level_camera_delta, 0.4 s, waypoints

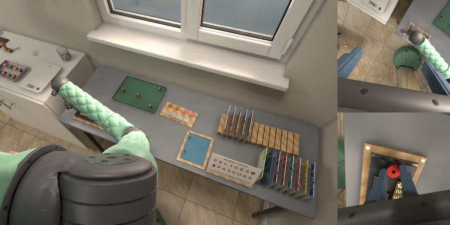R -564 981 640, 1 100 0, -8 0 100, 22. L -716 367 683, 0 100 0, 100 0 -7, 110. Base. Camera 1783, -4 85 52, 100 4 0

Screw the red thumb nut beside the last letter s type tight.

R499501499501596501478 L500500500500500500500 B500500500
